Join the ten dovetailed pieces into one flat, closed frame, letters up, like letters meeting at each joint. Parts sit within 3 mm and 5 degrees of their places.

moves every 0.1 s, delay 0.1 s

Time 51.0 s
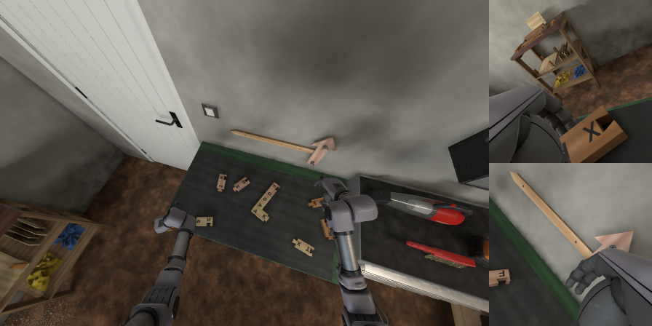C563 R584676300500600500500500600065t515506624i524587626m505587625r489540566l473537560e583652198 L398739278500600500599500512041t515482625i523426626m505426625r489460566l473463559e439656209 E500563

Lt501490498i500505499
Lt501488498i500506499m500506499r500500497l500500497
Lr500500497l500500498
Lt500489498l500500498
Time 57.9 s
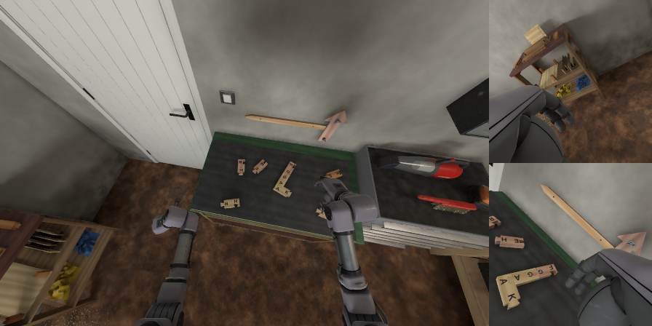C563 R584676300499600500500500600065t515506624i524587626m505587625r489540566l473537560e580652196 L405721275500600500599500512066t515494624i524413625m505413625r489460566l473462559e441656198 E500563

B462566478
B462564479
B463563479
B464562479
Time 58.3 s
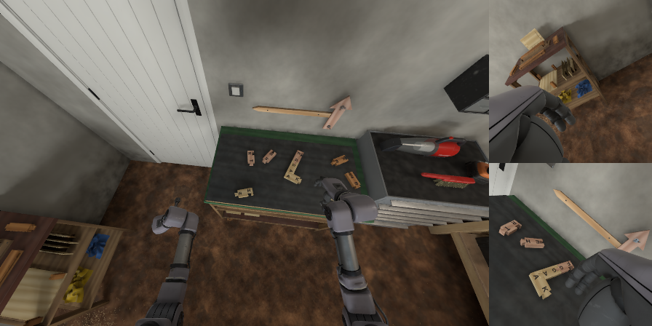C563 R584676300500600500500500600065t515506624i524587626m505587625r489540566l473537560e580652196 L405721276500600500599500512066t515494624i524413625m505413625r489460566l473462559e441656198 E500563

B466560480
B468556481
B470551483
B472546484
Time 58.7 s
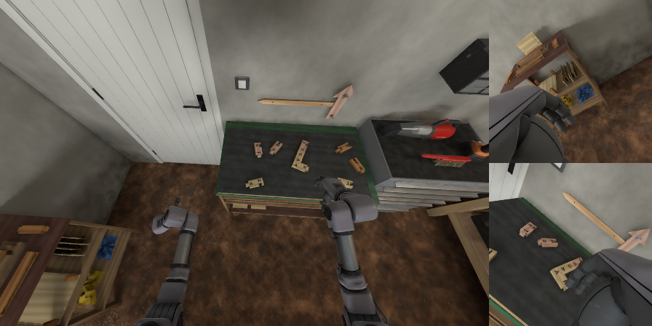C563 R584676300500600500500500600065t515506624i524587626m505587625r489540566l473537560e581652196 L405721276500600500599500512066t515494624i524413625m505413625r489460566l473462559e442656198 E500563

B476541486
B480535488
B483529490
B486523492
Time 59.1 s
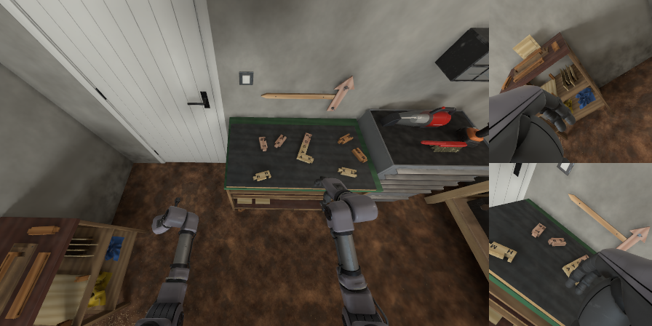C563 R584676300500600500500500600065t515506624i524587626m505587625r489540566l473537560e582652197 L405721276500600500599500512066t515494624i524413625m505413625r489460566l473462559e443656199 E500563

B490517495
B494509497
hold
hold
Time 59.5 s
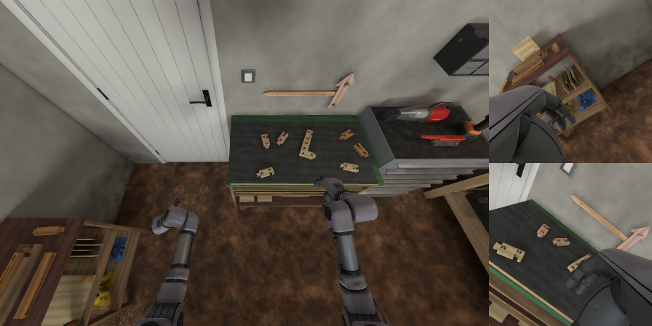C563 R584676300500600500500500600065t515506624i524587626m505587625r489540566l473537560e583652198 L405721276500600500599500512066t515494624i524413625m505413625r489460566l473462559e444656200 E500563

hold
hold
hold
hold
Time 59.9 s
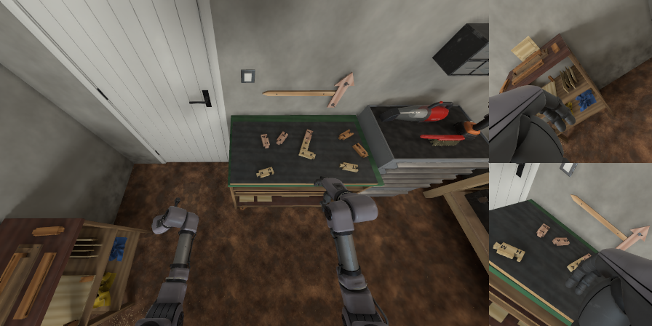C563 R584676300500600500500500600065t515506624i524587626m505587625r489540566l473537560e583652198 L405721276500600500599500512066t515494624i524413625m505413625r489460566l473462559e444656200 E500563

hold
R499502500500499501500
R494506500501497502500
R487514499501494504500
R479522498502491508500
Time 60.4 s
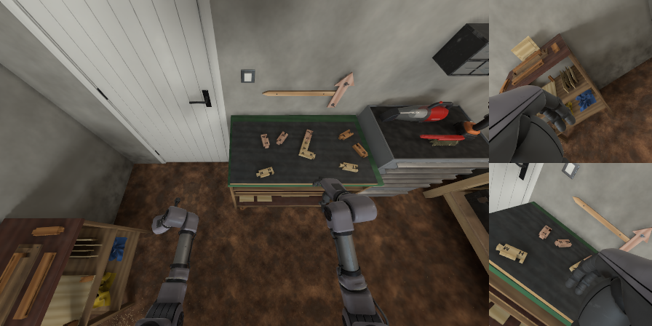C563 R581678300497600501496499600065t515506624i524587626m505587625r489540566l473537560e582652197 L405721276500600500599500512066t515494624i524413625m505413625r489460566l473462559e444656200 E500563

R473528496504489511500
R467532494507488514500
R463535491509490517500
R461538488511492520500
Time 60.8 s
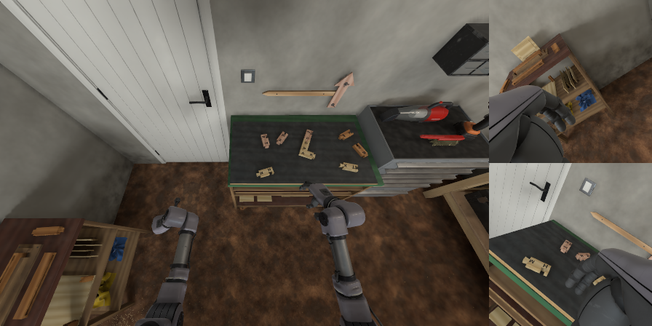C563 R568691298478597507481488597065t515507624i524587626m505587625r489540566l473537560e579652190 L405721276500600500599500512066t515494624i524413625m505413625r489460566l473462559e444656200 E500563

R465537484512497521500
R471537480513504520500
R479538476513512519500
R490540472511519515500
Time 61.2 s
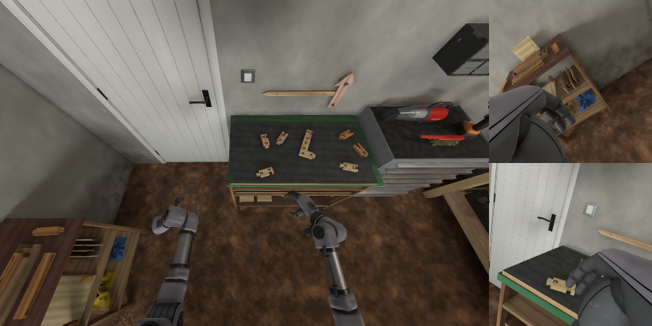C563 R554705292454585525490467594065t515507624i524587626m505587625r489540566l473537560e574651179 L405721276500600500599500512066t515494624i524413625m505413625r489460566l473462559e444656200 E500563

R503546464507526511500
R514551455501531506500
R523556444495535502500
R527558432489535497500e487488472
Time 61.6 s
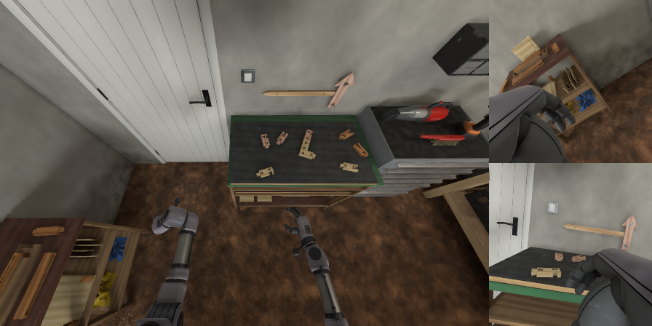C563 R559725275461579547532464588065t515507624i524587626m505587625r489540566l473537560e568647166 L405721276500600500599500512066t515494624i524413625m505413625r489460566l473462559e444656200 E500563

R529560419483534494500
R527557409478532492500
R520550405475527492500
R513541406474523493500
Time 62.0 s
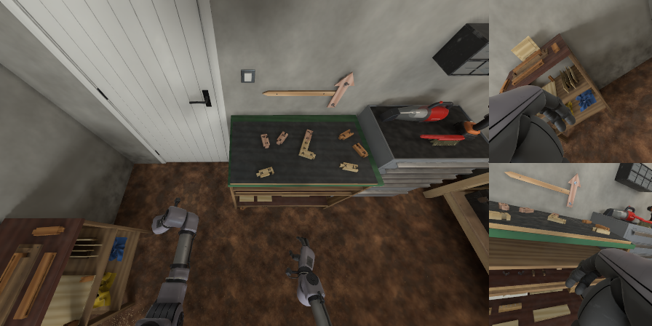C563 R571749239488593534567482572065t515507624i524587626m505587625r489540566l473537560e563642156 L405721276500600500599500512066t515494624i524413625m505413625r489460566l473462559e444656200 E500563

R508531414475519494500
R504521427478514495500
R501513445483510497500
R500507465489506498500
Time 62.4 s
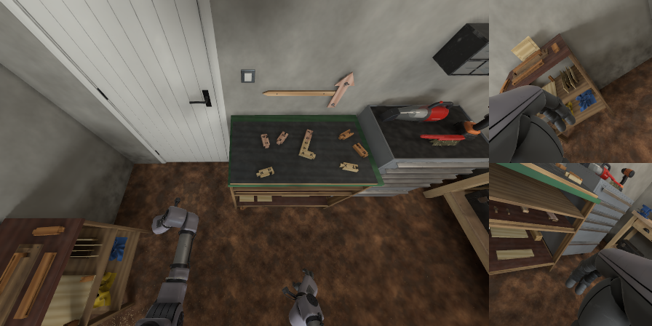C563 R573759206499600505580498559065t515507624i524587626m505587625r489540566l473537560e561639151 L405721276500600500599500512066t515494624i524413625m505413625r489460566l473462559e444656200 E500563

R499503484
R500501496498501500500
hold
R500500501500500500500
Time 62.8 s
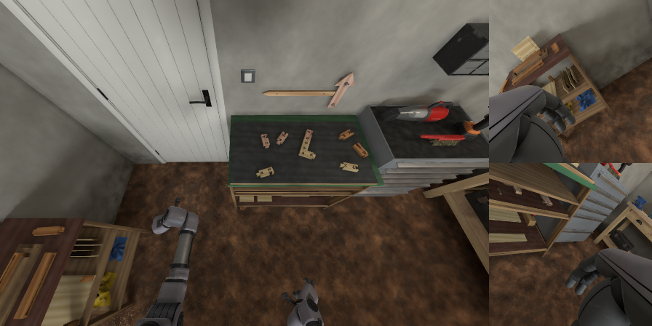C563 R573760201500600500582500557065t515507624i524587626m505587625r489540566l473537560e560638150 L405721276500600500599500512066t515494624i524413625m505413625r489460566l473462559e444656200 E500563

hold
B501500503
B504500510
B508500520
